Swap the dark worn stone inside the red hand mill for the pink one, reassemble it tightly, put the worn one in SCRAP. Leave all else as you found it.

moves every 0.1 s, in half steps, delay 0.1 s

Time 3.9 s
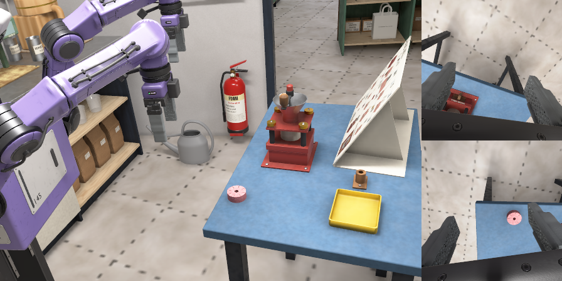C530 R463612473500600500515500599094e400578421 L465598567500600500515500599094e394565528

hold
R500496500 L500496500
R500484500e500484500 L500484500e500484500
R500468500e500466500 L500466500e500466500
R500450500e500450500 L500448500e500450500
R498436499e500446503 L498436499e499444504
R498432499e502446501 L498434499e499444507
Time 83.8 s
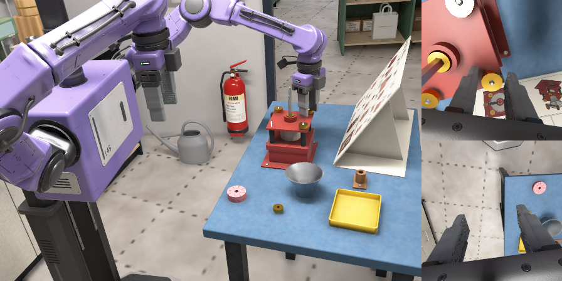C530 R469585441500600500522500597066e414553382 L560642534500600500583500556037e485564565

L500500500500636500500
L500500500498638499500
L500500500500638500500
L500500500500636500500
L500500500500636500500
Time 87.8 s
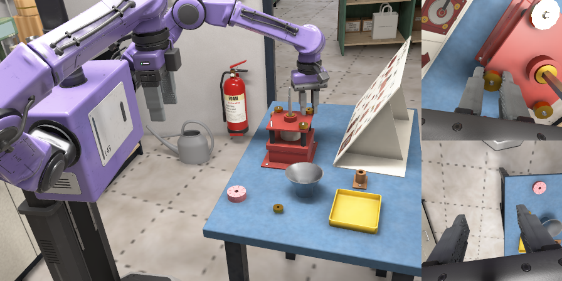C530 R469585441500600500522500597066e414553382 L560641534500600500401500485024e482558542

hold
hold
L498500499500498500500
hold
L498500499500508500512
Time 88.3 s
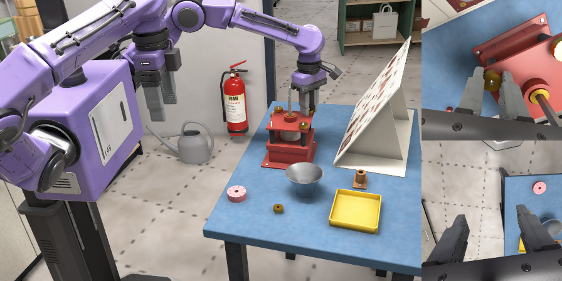C530 R469585441500600500522500597066e414553382 L560641534500600500415500447024e481558539

L498500499500546500500
L498500499500590500500
L498500499500622500500
L500500500500636500500
L500500500500638500500
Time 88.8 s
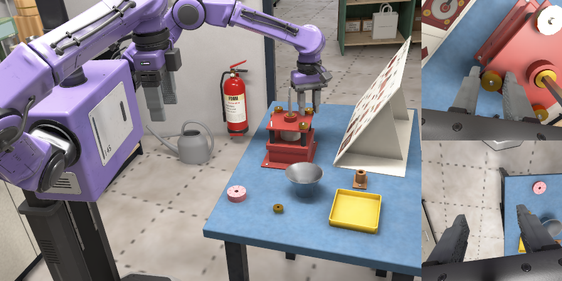C530 R469585441500600500522500597066e414553382 L560642534500600500400500496036e482558542

L500498500500638500500
L499498502500638500500
L499498502500638500500
L500500500500636500500
L500500500500636500500e509514548
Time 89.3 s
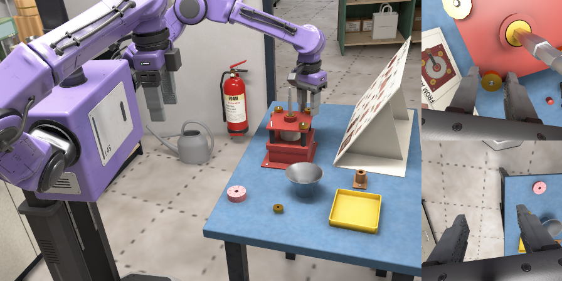C530 R469585441500600500522500597066e414553382 L560641534500600500446500584036e483558550

L500500500500636500500
L502500501500636500500
L500500500500636500500
L500500500500638500500
L500498500500638500500
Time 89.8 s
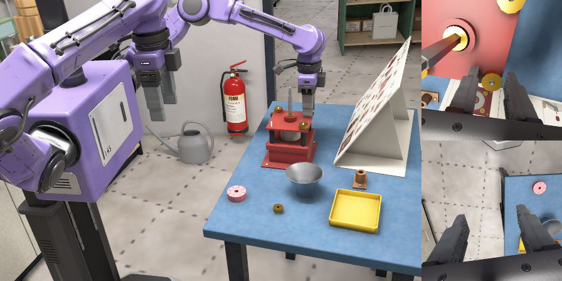C530 R469585441500600500522500597066e414553382 L560641534500600500544500590036e484561560

L500500500500638500500
L500500500500636500500e510528540
L500500500500636500500
L500500500500636500500
L500500500500636500500
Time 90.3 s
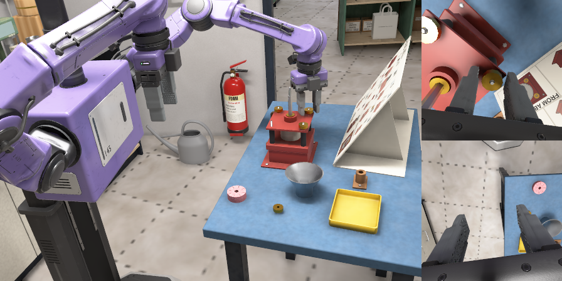C530 R469585441500600500522500597066e414553382 L560641534500600500600500508036e486566568

L500500500500638500500
L500500500500638500500
L500500500500638500500e508532528
L500500500500636500500
L500500500500636500500
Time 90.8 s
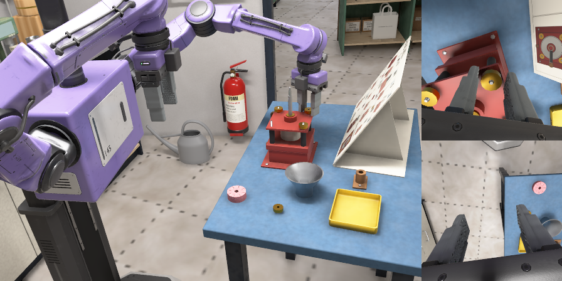C530 R469585441500600500522500597066e414553382 L560641534500600500557500418036e488572574

L500500500500628500500
L500500500500592500500
hold
hold
hold
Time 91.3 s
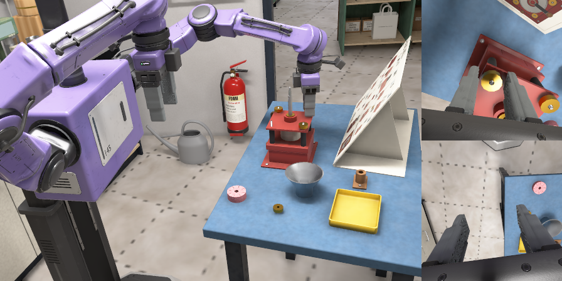C530 R469585441500600500522500597066e414553382 L560641534500600500490500401036e489577577

hold
L498500499500454500464
L498498499500408500500e497486492
L498498499500372500500
L500498500500364500500
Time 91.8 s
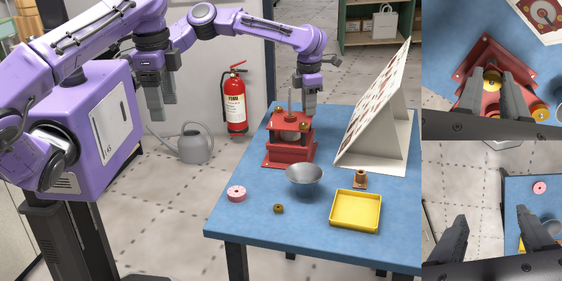C530 R469585441500600500522500597066e414553382 L560642534500600500522500402025e488576576

L500498500500364500500
L500498500500364500500
L500498500500362500500
L500498500500362500500e493472475
L500498500500362500500
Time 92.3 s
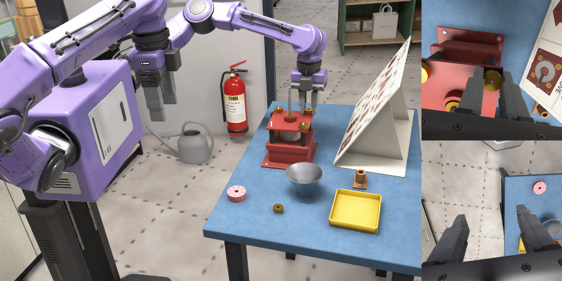C530 R469585441500600500522500597066e414553382 L560642534500600500595500469024e487569572

L500498500500364500500
L498498499500364500500
L498498499502362501500e493478465
L498498499502362501500
L498498499502362501500
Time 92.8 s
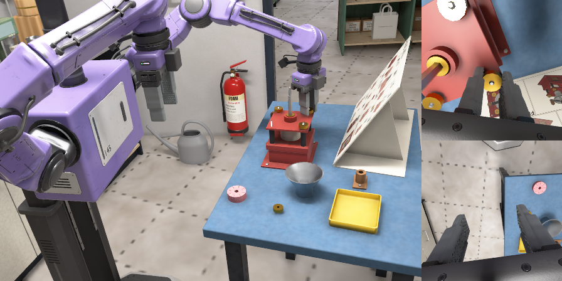C530 R469585441500600500522500597066e414553382 L560641534500600500576500565024e485564565

L500498500500364500500
L500500500500364500500
L500500500500364500500
L500500500500362500500
L500500500500362500500e494492461
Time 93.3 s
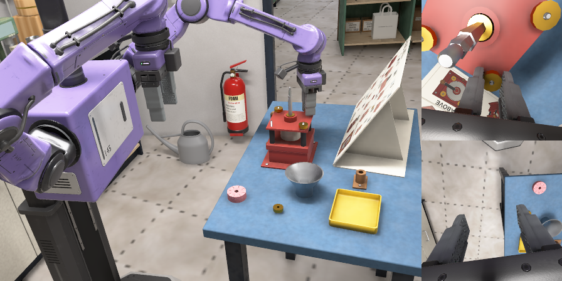C530 R469585441500600500522500597066e414553382 L560641534500600500483500598024e484560556

L500500500500362500500
L500500500500364500500
L500500500500364500500
L500500500500364500500
L500500500502362501500
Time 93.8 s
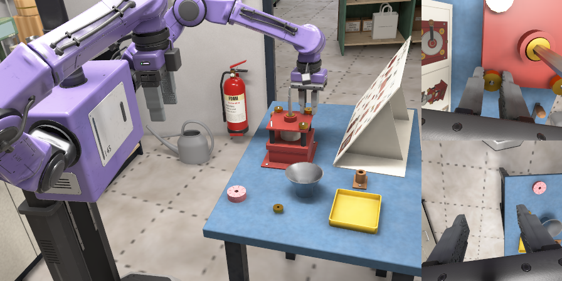C530 R469585441500600500522500597066e414553382 L560641534500600500407500535024e482558547

L498500499502362501500
L498500499502370501500
L498500499500410500500
L498500499500454500500
hold
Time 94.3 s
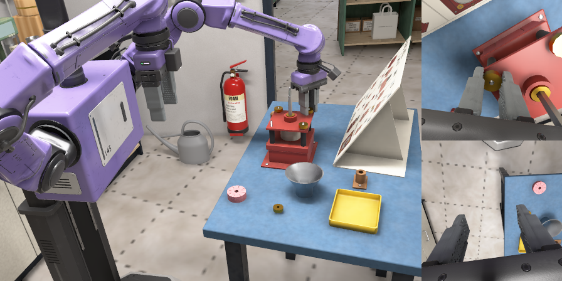C530 R469585441500600500522500597066e414553382 L560641534500600500414500449024e481558539

hold
hold
L498500499500546500512
L498500499500592500500
L500500500500628500500
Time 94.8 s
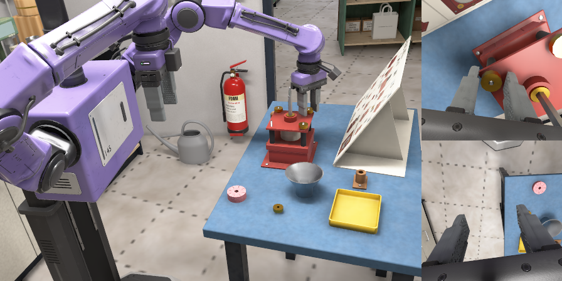C530 R469585441500600500522500597066e414553382 L560641534500600500409500458036e481558539

L500498503500636500500
L500498503500638500500
L500498500500638500500e508502549
L500500500500638500500
L500500500500636500500
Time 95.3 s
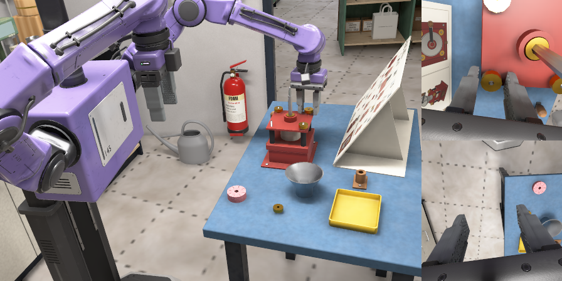C530 R469585441500600500522500597066e414553382 L560641534500600500411500547036e482558547

L500500500500636500500
L500500500500636500500
L500500500500636500500
L500500500500638500500
L500500500500638500500
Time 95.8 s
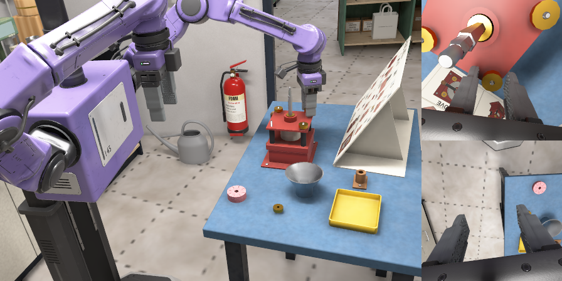C530 R469585441500600500522500597066e414553382 L560641534500600500505500600036e484560556

L500500500500636500500e509520545
L500498500500636500500
L500500500500636500500
L500500500500638500500
L500500500500636500500
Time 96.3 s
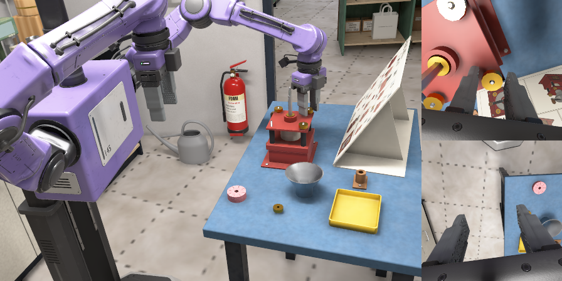C530 R469585441500600500522500597066e414553382 L560641534500600500588500547036e485564565

L500500500500636500500
L499498502500636500500e508530533
L499500502500638500500
L500500500498638499500
L500500500498636499500
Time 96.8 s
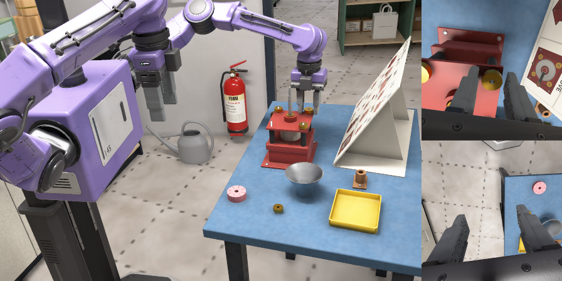C530 R469585441500600500522500597066e414553382 L560641534500600500585500448036e487570572

L500500500500636500500
L500500500500636500500
L500500500500630500500e507532519
L500500500500592500500
hold
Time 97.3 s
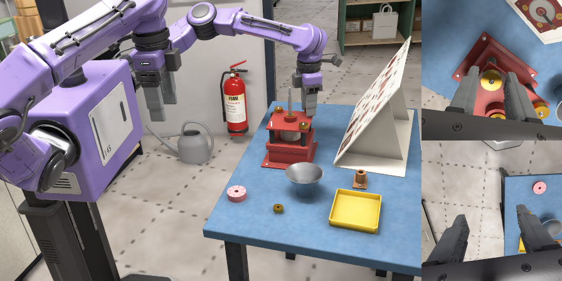C530 R469585441500600500522500597066e414553382 L560641534500600500502500400036e488576576

L500500500500514500500
hold
hold
L500500500500454500464
L500500500500408500500
